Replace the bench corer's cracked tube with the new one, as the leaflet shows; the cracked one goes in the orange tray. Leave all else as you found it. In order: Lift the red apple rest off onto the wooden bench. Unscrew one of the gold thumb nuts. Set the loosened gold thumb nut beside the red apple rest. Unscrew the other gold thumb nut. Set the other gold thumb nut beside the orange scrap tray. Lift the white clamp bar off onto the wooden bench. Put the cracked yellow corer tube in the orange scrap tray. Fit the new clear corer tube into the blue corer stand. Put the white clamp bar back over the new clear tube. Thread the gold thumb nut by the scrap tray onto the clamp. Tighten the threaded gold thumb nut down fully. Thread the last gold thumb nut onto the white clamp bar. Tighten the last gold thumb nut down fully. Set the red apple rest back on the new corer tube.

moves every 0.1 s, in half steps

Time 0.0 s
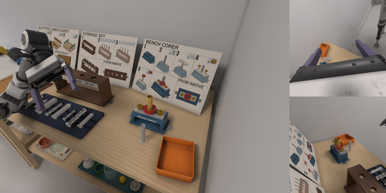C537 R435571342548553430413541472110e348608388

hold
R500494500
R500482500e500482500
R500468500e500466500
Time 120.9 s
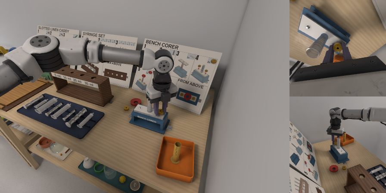C537 R515614374500600500595500532026e426543364

R500504500502614501500
R500504500502614501500
R500504500500614500500
R500504500500614500500
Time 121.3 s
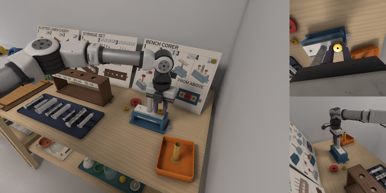C537 R515614374500600500587500451026e426546364

R500504500500614500500
R500504500500614500500
R500502500500614500500
R500502500502614501500
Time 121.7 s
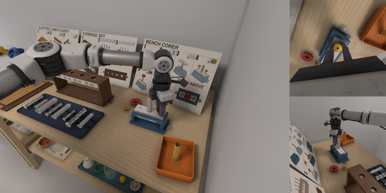C537 R515614374500600500522500403026e425548365

R500502500503614500500
R500502500501614498500
R500502500500614500500
R500502500502614501500
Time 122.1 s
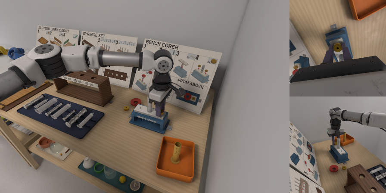C537 R515614374500600500451500413026e425550366

R500502500502614501500
R500502500502612501500
R500502500500612500500
R500502500500614500500
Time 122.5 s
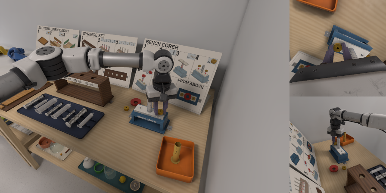C537 R515614374500600500401500488026e425552366

R500502500502614501500
R500500500502612501500
R500500500500612500500
R500500500500612500500
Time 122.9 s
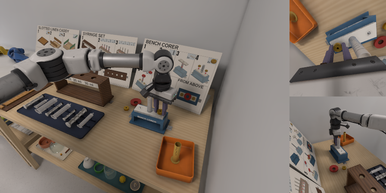C537 R515614374500600500425500566026e425553366

R500500500503606500510
R500500500500570500508
R500500500500522500500
R501500498500460500500
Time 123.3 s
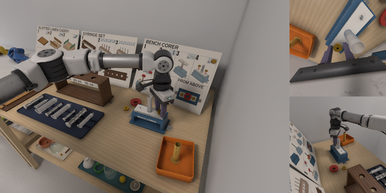C537 R515614374500600500453500588034e425554366

R500500500500412500500
R500500500500390500500
R500500500500388500500
R500500500498388499500
